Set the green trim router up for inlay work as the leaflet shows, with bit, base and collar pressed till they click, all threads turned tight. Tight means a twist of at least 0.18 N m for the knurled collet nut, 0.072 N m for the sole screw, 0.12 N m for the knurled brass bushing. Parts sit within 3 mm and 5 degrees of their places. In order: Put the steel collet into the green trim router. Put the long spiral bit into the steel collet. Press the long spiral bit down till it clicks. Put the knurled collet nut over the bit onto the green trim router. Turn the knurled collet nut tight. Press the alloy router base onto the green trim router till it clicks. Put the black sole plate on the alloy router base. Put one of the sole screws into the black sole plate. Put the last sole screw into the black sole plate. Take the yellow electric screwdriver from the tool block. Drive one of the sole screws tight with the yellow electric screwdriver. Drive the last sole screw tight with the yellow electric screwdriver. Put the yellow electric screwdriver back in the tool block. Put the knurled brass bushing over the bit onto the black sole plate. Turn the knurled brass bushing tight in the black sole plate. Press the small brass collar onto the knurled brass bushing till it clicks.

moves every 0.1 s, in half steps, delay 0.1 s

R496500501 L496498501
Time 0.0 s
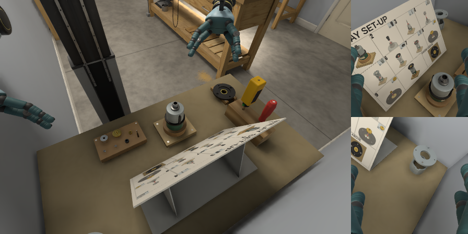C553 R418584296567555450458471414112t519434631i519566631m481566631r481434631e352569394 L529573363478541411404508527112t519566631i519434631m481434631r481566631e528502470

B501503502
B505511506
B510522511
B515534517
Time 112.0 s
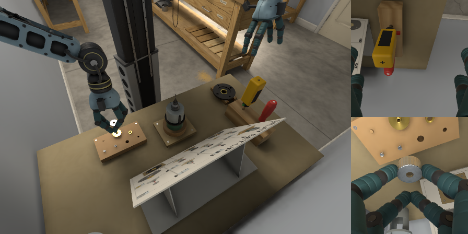C553 R453620330506596471598500519023t519481631i519520631m481507631r481496631e391520335 L575581388517595475583500556112t519566631i519434631m481434631r481566631e589525474

R597426523500450500500
R598428527500450500500
R601432528500450500500
R602434532500450500500
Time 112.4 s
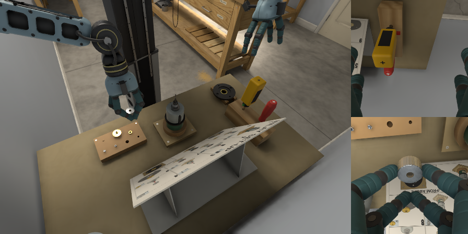C553 R470607334514596474589500546023t519481630i519520631m481507631r481496631e394524334 L575581388517595475583500556112t519566631i519434631m481434631r481566631e589525474

R603436534499450498500e561560487
R603444540499450498500e573562485
R604452544499450498500
R601472547500452500500
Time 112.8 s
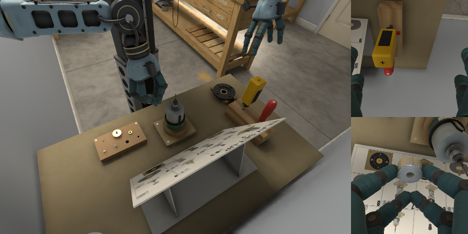C553 R488596339520596479572500570023t519481630i519520631m481507631r481496631e403534332 L575581388517595475583500556112t519566631i519434631m481434631r481566631e589525474

R593500548500452500500
R570528541500460500500
R542548528499472498500
R515546514499486498500
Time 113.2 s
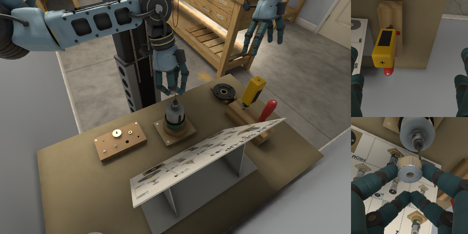C553 R504595347525596486550500587023t519481630i519520631m481507631r481496631e417544331 L575581388517595475583500556112t519566631i519434631m481434631r481566631e589525474

R499530504499494498500
hold
hold
hold
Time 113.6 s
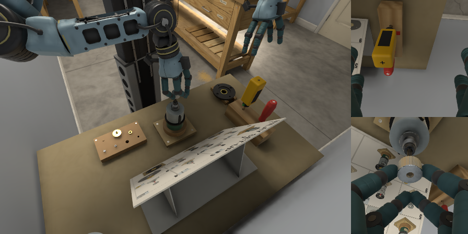C553 R506601348526596487544500590023t519481630i519520631m481507631r481496631e419547332 L575581388517595475583500556112t519566631i519434631m481434631r481566631e589525475

hold
R499500503
R499504503
R497508503
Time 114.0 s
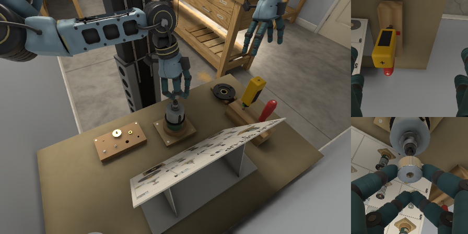C553 R506601348526596487544500590023t519481630i519520631m481507631r481496631e418546332 L575581388517595475583500556112t519566631i519434631m481434631r481566631e589525474

R497512503t500507498i500486494
R497512503
R499512503
R498512501
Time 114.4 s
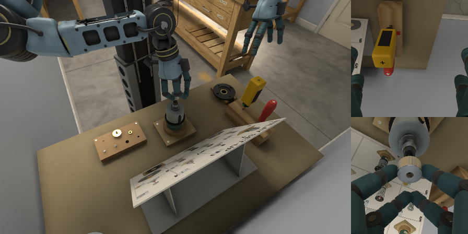C553 R506603349526596487544500590023t519481631i519520631m481507631r481496631e418547333 L575581388517595475583500556112t519566631i519434631m481434631r481566631e589525474

R498514501
R498514501
R499512503
R499512503
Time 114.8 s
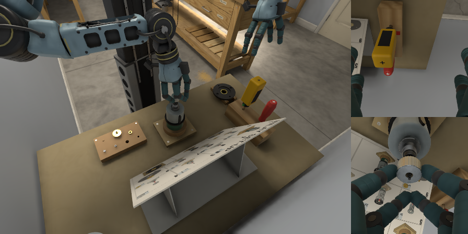C553 R506605349526596487544500590023t519480631i519519630m481507631r481496631e418548333 L575581388517595475583500556112t519566631i519434631m481434631r481566631e589525474

R498512501
R498514501
R498514501
R499512503
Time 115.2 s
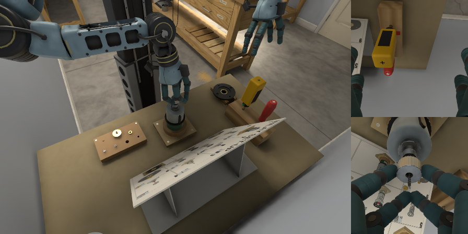C553 R506607349526596487544500590023t519480631i519519630m481507631r481496631e418548334 L575581388517595475583500556112t519566631i519434631m481434631r481566631e589525474

R499510503
R496508501
R496506501
R498504501
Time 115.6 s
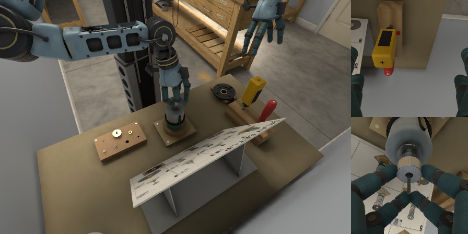C553 R506609349526596487544500590023t519480631i519519630m481507631r481496631e418549334 L575581388517595475583500556112t519566631i519434631m481434631r481566631e589525474

R498504501
R498504501
hold
hold
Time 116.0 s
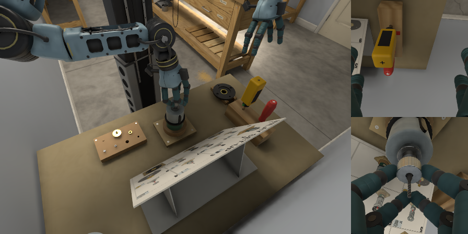C553 R506610349526596487544500590023t519480631i519519630m481507631r481496631e418549334 L575581388517595475583500556112t519566631i519434631m481434631r481566631e589525474

R498502501t500506498i500490497m500490495r500510495
Rt500502499i500497499m500497498r500503498
Rt500499500i500501500m500501500r500499500
Rt500497500i500503500m500503500r500497500
Rt500495500i500505500m500505500r500495500
Rt500492500i500508500m500514500r500483500
Rt500496500i500507501
Rt500501501i500501501m500511500r500487500
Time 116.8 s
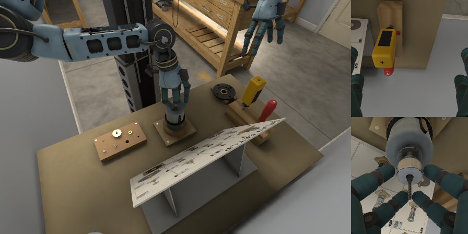C553 R506611349526596487544500590033t519475631i519525630m481513631r481490631e418549334 L575581388517595475583500556112t519566631i519434631m481434631r481566631e589525474

Ri500496501
Rt500503500
R499500503501498502500i500497500m500501500
R497500503503488508500
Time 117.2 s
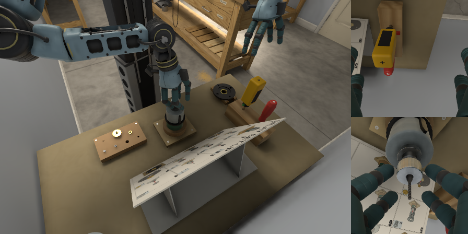C553 R506611349526596487544500590033t519476631i519525631m481523631r481477631e418549334 L575581388517595475583500556112t519566631i519434631m481434631r481566631e589525474

R493500505503478516500
R491500505505468521500
R489502506507466525500
R489502506507464525500
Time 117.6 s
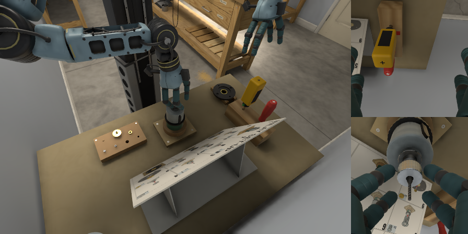C553 R505611349521597491535501594031t519477631i519524631m481524631r481477631e420548333 L575581388517595475583500556112t519566631i519434631m481434631r481566631e589525474

R489502506507464525500
R491500505507464525500
R491500505506466523500
R493500505504476518500
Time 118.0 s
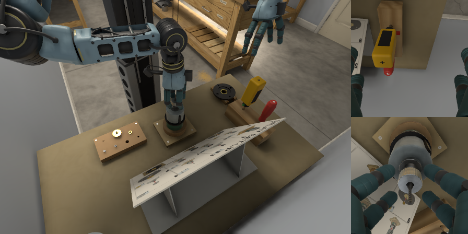C553 R503611350507600498515501599031t519477631i519524631m481524631r481477631e426548331 L575581388517595475583500556112t519566631i519434631m481434631r481566631e589525474

hold
hold
hold
hold
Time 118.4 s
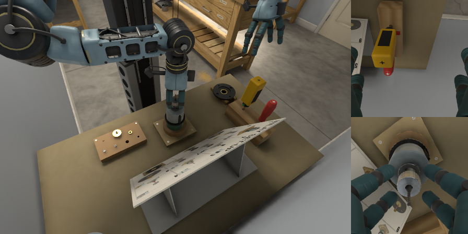C553 R502612351500600500504500600031t519477631i519524631m481524631r481477631e429548331 L575581388517595475583500556112t519566631i519434631m481434631r481566631e589525475

hold
hold
R498500501
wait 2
Rt500504500i500495500m500495500r500505500
hold
Rt500504500i500495500m500495500r500505500
Rt500504500i500495500m500495500r500505500
Rt500504500i500495500m500495500r500505500
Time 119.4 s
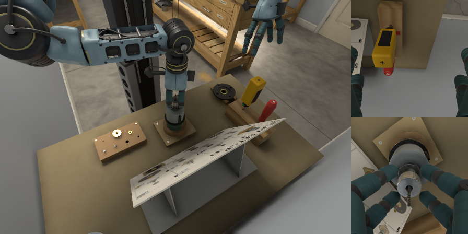C553 R502612350500600500504500600023t519480631i519519631m481519631r481481631e429548331 L575581388517595475583500556112t519566631i519434631m481434631r481566631e589525475

Rt500504500i500495500m500495500r500505500
Rt500504500i500495500m500495500r500505500
Rt500504500i500495500m500495500r500505500
Rt500504500i500495500m500495500r500505500
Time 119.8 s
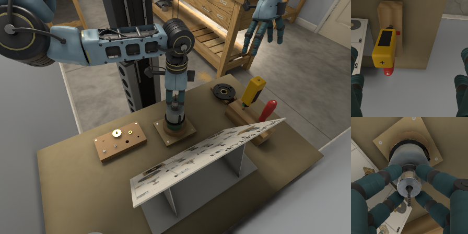C553 R502612350500600500504500600013t519485631i519514631m481514631r481486631e429548331 L575581388517595475583500556112t519566631i519434631m481434631r481566631e589525475

Rt500504500i500495500m500495500r500505500
Rt500504500i500495500m500495500r500506500
Rt500504500i500497500m500499500r500501500
Rt500501500i500498499m500498499r500503499
Rt500509496i500484492m500484492r500517492
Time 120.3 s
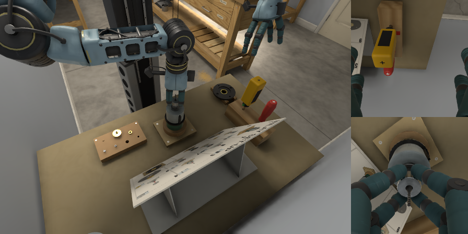C553 R502612350500600500504500600003t519490631i519509632m481509632r481490632e429548331 L575581388517595475583500556112t519566631i519434631m481434631r481566631e589525475

Rt500517490i500472482m500472483r500529482
Rt500517490i500472483m500473483r500528482
Rr500526483
Rt499514493i500476485m500476485r500525484
hold
Rt499500502i500499501m500499501r500501500
hold
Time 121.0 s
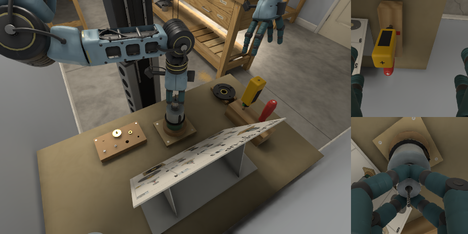C553 R502612351500600500504500600000t519494629i519505630m481505630r481495630e429548331 L575581388517595475583500556112t519566631i519434631m481434631r481566631e589525475

Rt499501502
R498500501500522500500t499505498i500490496m500491496r500510496
R498500501500564500500t500515492i500476486m500476486r500525486
R498500501500602500500t500523485i500465474m500465474r500536474
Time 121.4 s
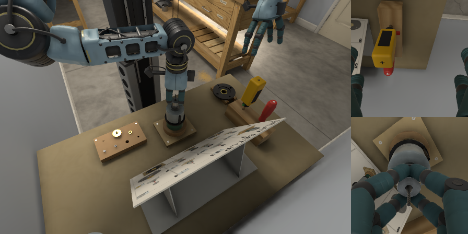C553 R502611351500600500506500600000t519494631i519507632m481506631r481493631e429548331 L575581388517595475583500556112t519566631i519434631m481434631r481566631e589525475

R498500501500624500500t499524484i500464472m500464472r500537472
R496500501500632500500t499523485
R496500501500634500500
R496500501500634500500
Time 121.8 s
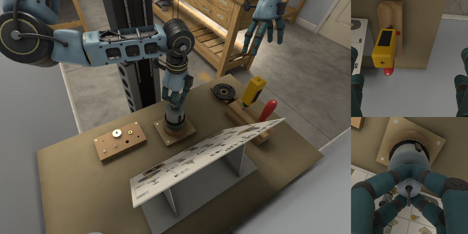C553 R502612350500600500564500577000t519496630i519505631m481505631r481495631e428552335 L575581388517595475583500556112t519566631i519434631m481434631r481566631e589525475

R496500501498632501500
R496500501498632501500
R496500501498632501500t499522486
R496500501500634500500
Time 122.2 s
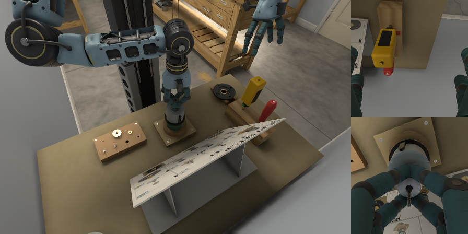C553 R502612350500600500599500510000t519496630i519505631m481505631r481495631e427557341 L575581388517595475583500556112t519566631i519434631m481434631r481566631e589525475

R496500501499634498500
R496500501499634498500
R496500501500632500500
R496500501500632500500
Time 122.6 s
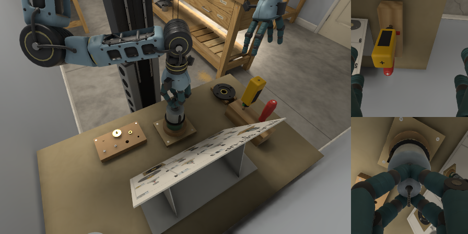C553 R502612350500600500578500438000t519496630i519505631m481505631r481495631e426563349 L575581388517595475583500556112t519566631i519434631m481434631r481566631e589525475

R497500503500634500500
R497500503498634501500
R499500503498634501500
R499500503498632501500
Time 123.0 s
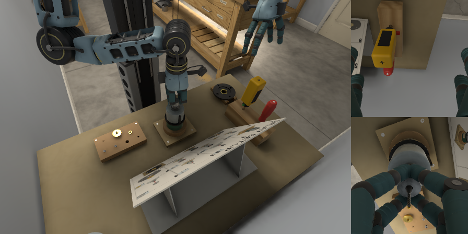C553 R502612350500600500512500401000t519496630i519505631m481505631r481495631e427568360 L575581388517595475583500556112t519566631i519434631m481434631r481566631e589525474

R499500503500632500500
R499500503500632500500e527514577
R499500503500632500500
R499500503498610501500
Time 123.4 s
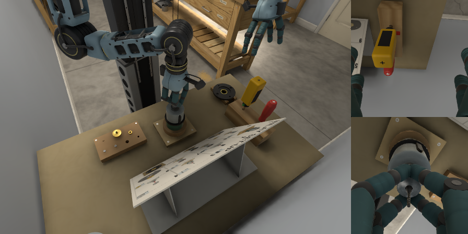C553 R502612350500600501440500420000t519496630i519505631m481505631r481495631e431571374 L575581388517595475583500556112t519566631i519434631m481434631r481566631e589525474

R499500503498570501500
hold
hold
hold
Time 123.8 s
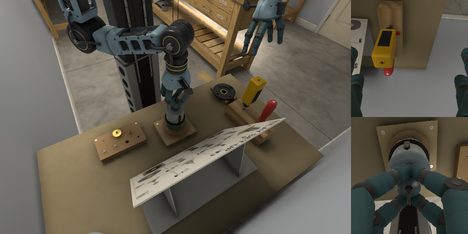C553 R502612350500600500409500458000t519496630i519505631m481505631r481495631e434572382 L575581388517595475583500556112t519566631i519434631m481434631r481566631e589525474

hold
Rt499519488i500467476m500468476r500532476
Rt499508495i500482489m500483489r500517489
Rt499494500i500502498m500502498r500497498
Rt499489501i500510500m500510500r500490500
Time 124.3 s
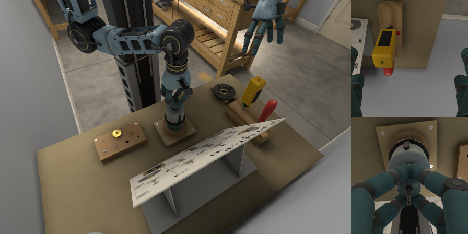C553 R502612350499600500409500458000t519495630i519505631m481506631r481495631e434572382 L575581388517595475583500556112t519566631i519434631m481434631r481566631e589525474

Rr500490501
R498498501i500509501m500509501r500490501
Rt500497501i500506501r500494501
Rt500499500i500502500m500501500r500498500
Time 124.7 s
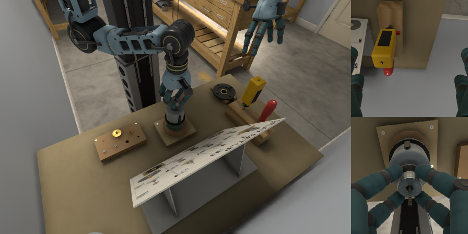C553 R502612351500600500409500458014t519485631i519515631m481515631r481485631e434572382 L575581388517595475583500556112t519566631i519434631m481434631r481566631e589525474

Rr500501500
Rt500501500i500499500r500501500
R498500501500476500500
R498498501500432500500
R498498501500390500500e470492428
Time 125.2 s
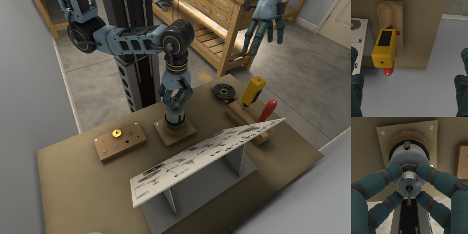C553 R502612350500600500410500456014t519485631i519516631m481515631r481485631e434572382 L575581388517595475583500556112t519566631i519434631m481434631r481566631e589525474

R497498499500368500500
R496500499502360499500
R496500499502360499500
R496500501502358499500
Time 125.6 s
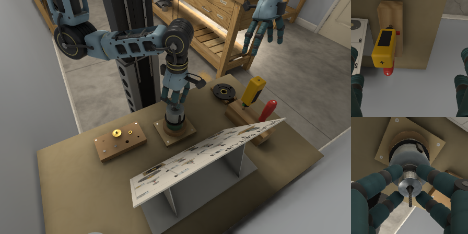C553 R502612350499600499458499409014t519485631i519515631m481515631r481485631e430570370 L575581388517595475583500556112t519566631i519434631m481434631r481566631e589525474

R498498501502358499500
R498498501502358499500
R498500501502360499500
R498500501502360499500
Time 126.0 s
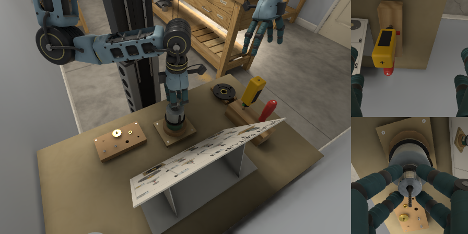C553 R502612350500600499538499407014t519485631i519515631m481515631r481485631e427566357 L575581388517595475583500556112t519566631i519434631m481434631r481566631e589525474

R498500501502360499500
R498498501500358500500
R498498501500358500500
R498498501500358500500
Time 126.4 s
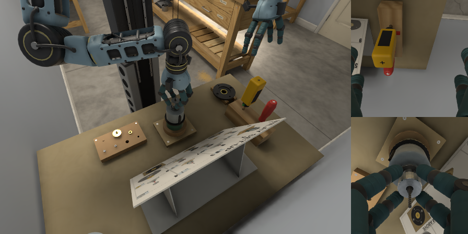C553 R502612351500600500593500464014t519485631i519515631m481515631r481485631e426561346 L575581388517595475583500556112t519566631i519434631m481434631r481566631e589525474

R498500501501360502500
R498500501501360502500
R498500501501358502500
R496498501503358501500
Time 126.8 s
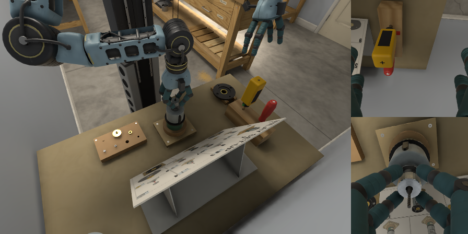C553 R502612351500600499590500544014t519485631i519515631m481515631r481485631e427555338 L575581388517595475583500556112t519566631i519434631m481434631r481566631e589525474

R498498501502358499500
R497498499502360499500
R498500501500358500500
R498500501500358500500
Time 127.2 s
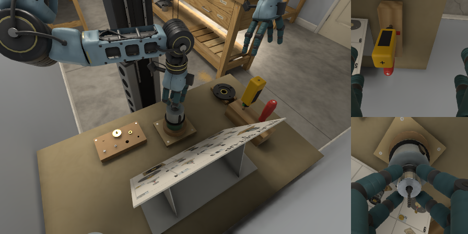C553 R502612350500600500529500596014t519485631i519515631m481515631r481485631e428549332 L575581388517595475583500556112t519566631i519434631m481434631r481566631e589525474

R498500501500358500500
R498498501500360500500
R498498501500360500500
R498498501500358500500
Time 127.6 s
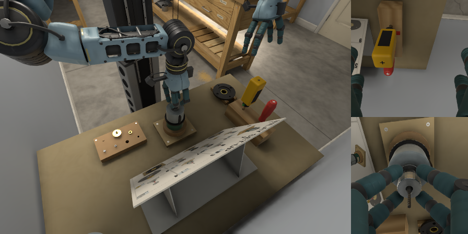C553 R502612350500600500450500586014t519485631i519515631m481515631r481485631e430545328 L575581388517595475583500556112t519566631i519434631m481434631r481566631e589525474

R498500501500358500500
R497500503500382500500
R497500503500426500500
hold
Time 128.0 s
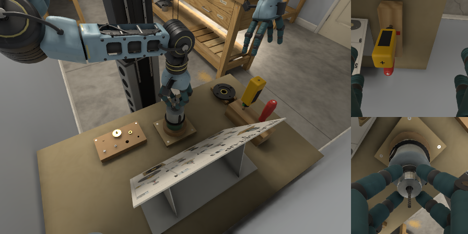C553 R502612350500600500403500525014t519485631i519515631m481515631r481485631e432540325 L575581388517595475583500556112t519566631i519434631m481434631r481566631e589525475

R498498501
hold
hold
Rt500505500i500495500m500496500r500505500
